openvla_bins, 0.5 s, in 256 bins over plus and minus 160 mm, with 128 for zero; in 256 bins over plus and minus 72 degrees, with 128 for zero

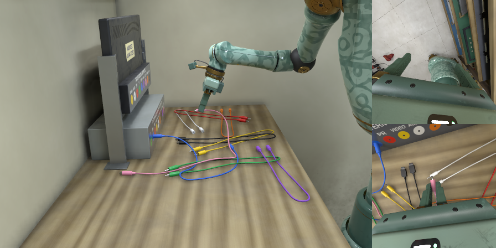R 57 -58 1332, -33 90 30, 4 -31 95, 11. L 507 167 530, 5 95 31, -75 -17 64, 110. Base. Camera 1230, -5 -95 -31

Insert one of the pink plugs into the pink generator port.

128 128 128 128 128 128 1 128 128 128 128 128 128 255 95 100 130
